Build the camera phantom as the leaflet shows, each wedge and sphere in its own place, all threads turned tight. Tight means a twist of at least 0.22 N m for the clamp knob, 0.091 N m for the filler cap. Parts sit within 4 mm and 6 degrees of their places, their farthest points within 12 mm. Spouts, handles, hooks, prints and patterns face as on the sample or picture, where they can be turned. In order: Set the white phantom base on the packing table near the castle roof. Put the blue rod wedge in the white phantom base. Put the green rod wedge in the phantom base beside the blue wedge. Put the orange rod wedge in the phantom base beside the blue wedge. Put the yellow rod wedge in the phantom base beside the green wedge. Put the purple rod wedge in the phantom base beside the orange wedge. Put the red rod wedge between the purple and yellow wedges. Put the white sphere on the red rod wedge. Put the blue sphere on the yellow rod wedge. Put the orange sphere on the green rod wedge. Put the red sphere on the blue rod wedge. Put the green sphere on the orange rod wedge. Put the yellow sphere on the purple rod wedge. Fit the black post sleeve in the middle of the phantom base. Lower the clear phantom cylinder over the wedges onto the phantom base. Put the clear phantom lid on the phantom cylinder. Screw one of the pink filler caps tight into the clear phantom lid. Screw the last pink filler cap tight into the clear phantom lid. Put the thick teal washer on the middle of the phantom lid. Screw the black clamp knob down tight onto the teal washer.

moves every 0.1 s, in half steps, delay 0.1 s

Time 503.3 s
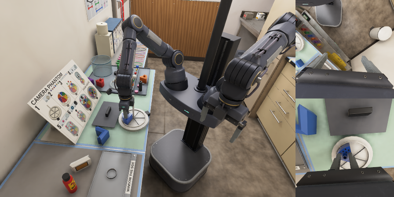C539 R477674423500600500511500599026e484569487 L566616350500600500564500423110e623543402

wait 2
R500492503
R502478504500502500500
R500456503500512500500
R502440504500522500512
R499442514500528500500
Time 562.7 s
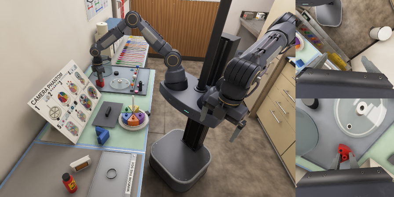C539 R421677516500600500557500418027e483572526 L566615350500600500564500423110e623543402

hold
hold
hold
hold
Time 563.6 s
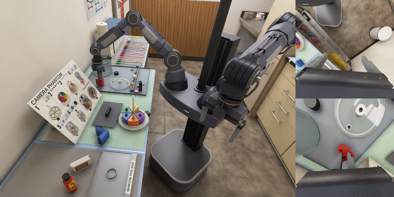C539 R421673516500600500557500418015e484570526 L566615350500600500564500423110e623543402

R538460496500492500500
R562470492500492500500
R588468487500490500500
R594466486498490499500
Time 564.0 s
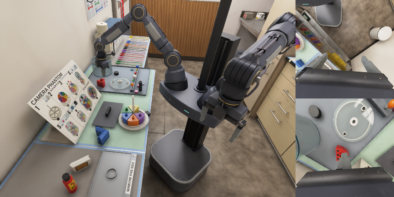C539 R431666514499600500562501421000e492563527 L566615350500600500564500423110e623543402

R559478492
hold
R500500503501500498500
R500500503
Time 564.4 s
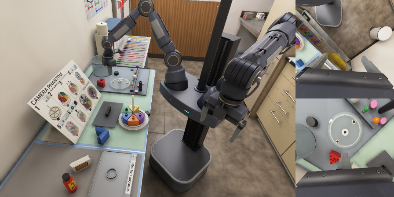C539 R441662513500600500565500424000e501555527 L566615350500600500564500423110e623543402

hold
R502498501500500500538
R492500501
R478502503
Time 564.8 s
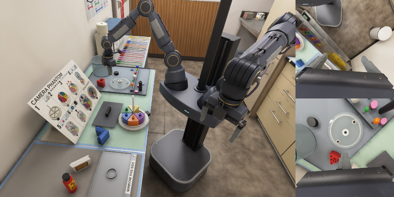C539 R440662513500600500565500424000e500556527 L566615350500600500564500423110e623543402

R456508509
R439510514
R436512514500502500500
R444512510
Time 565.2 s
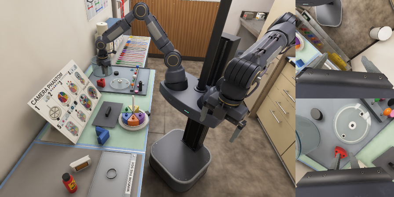C539 R429664515500600500565500424036e494560527 L566615350500600500564500423110e623543402

R465512506
R485512503
R496508502
R500504500
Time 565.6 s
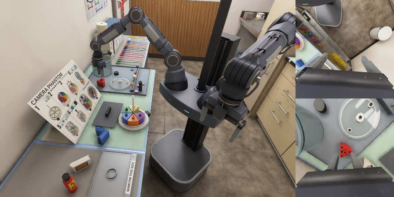C539 R423667516500600500564500423038e488566527 L566615350500600500564500423110e623543402

hold
hold
hold
R503506500500500500489
R504516498
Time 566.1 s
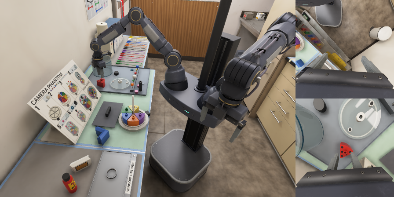C539 R422668516500600500564500423038e487567527 L566615350500600500564500423110e623543402

R504528498500498500500
R501534498
R503532500
R502520501
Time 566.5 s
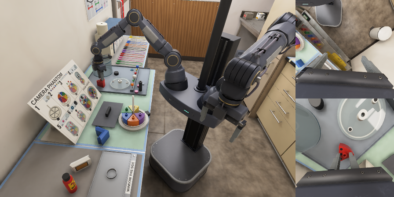C539 R422674516500600500565500424027e485569527 L566615350500600500564500423110e623543402

R502510501
hold
hold
R503496500499500502473
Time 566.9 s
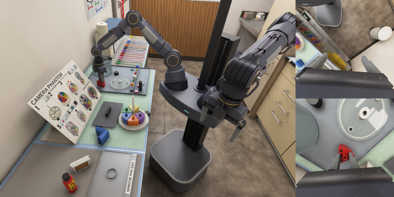C539 R422677516500600500565500424027e484571527 L566615350500600500564500423110e623543402

hold
hold
hold
hold
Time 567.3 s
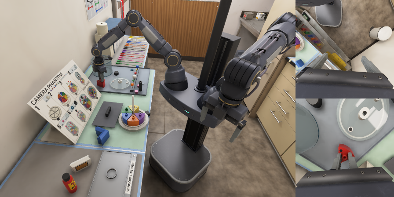C539 R423676516500600500565500424016e484570527 L566615350500600500564500423110e623543402

hold
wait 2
R502488501
R503476500
R506462499502498501500
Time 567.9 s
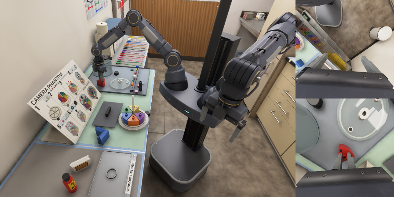C539 R422674516500600500565500424015e485569527 L566615350500600500564500423110e623543402

R517456498500496500500
R536460495500494500500
R562468492500494500500
R587466486500492500500
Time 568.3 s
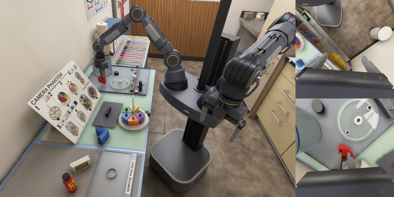C539 R428667515500600500567500426015e490564527 L566615350500600500564500423110e623543402

R606460480500490500500
R617454472500488500500
R618452462500488497500
R608452444500488497500
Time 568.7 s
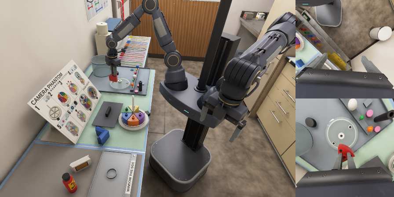C539 R454657508499600500574501432015e512549527 L566615350500600500564500423110e623543402

R600452425501486498500
R586450407500486500500
R572450396498488499500
R564452387498488499500
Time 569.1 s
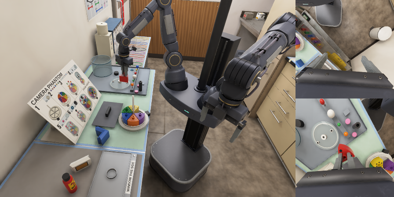C539 R471648492499600500579501439015e524545527 L566615350500600500564500423110e623543402

R556456387498488499500
R555456386498488499500
R555454386498488499500
R555454386498488499500
